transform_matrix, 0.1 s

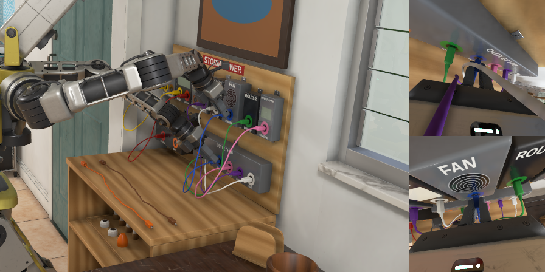R 639 -168 272, 63 0 -77, 0 -100 0, 12. L 638 -129 101, 64 -38 -67, 1 -87 50, 12. Base. Camera -315 -1589 665, 51 82 -27, 86 -51 7
right matrix: 0.774 0.001 0.633 0.639 0.001 -1.000 0.001 -0.168 0.633 0.000 -0.774 0.272; gripper: 0.012
left matrix: 0.772 0.008 0.635 0.638 0.320 -0.869 -0.378 -0.129 0.549 0.495 -0.673 0.101; gripper: 0.012
base: 0.000 0.000 0.000

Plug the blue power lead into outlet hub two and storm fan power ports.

right matrix: 0.762 0.003 0.647 0.654 0.000 -1.000 0.004 -0.168 0.647 -0.003 -0.762 0.272; gripper: 0.000
left matrix: 0.762 0.000 0.648 0.653 0.324 -0.865 -0.382 -0.129 0.561 0.501 -0.659 0.102; gripper: 0.000
